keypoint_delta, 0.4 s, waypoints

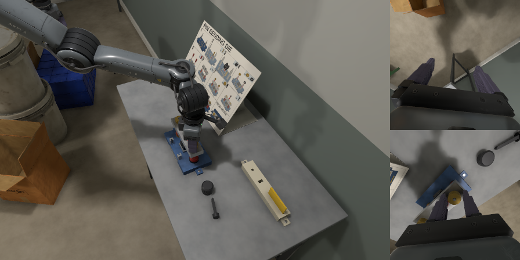R -8 699 534, 0 100 -1, -14 -1 -99, 38. L -627 605 1081, 0 100 0, 45 0 89, 94. Base. Camera 818, 0 76 65, 100 1 0

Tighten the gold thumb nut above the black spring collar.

R500501500453500488545500515 L500500500 B500500500
